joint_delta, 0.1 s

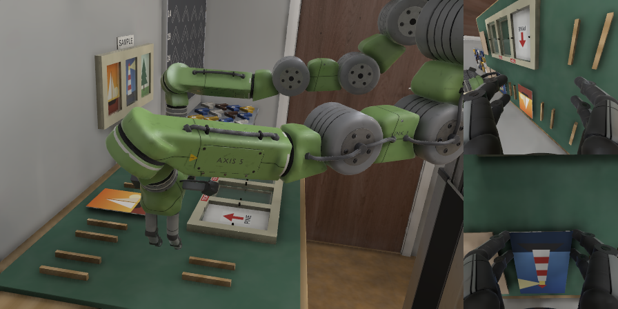R joints -4 35 35 19 35 -109 -51, 655 -158 30, 0 0 -100, 0 100 0, 97, tips 18 -56 147, 18 57 147, -18 57 147, -18 -56 147. L joints 28 10 65 23 103 -152 -43, 533 271 121, 0 -67 -75, 0 75 -67, 108, tips 18 62 147, 18 -62 146, -18 -62 147, -18 62 147. Torso joints 772. Base. Camera 352 924 489, 12 -93 -35, -99 -15 7

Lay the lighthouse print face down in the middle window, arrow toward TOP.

R500494513500505490505485t500502501i500495501m500494501r500506501 L500500500500500500500499t500499500i500500500m500499500r500500500 B500500500
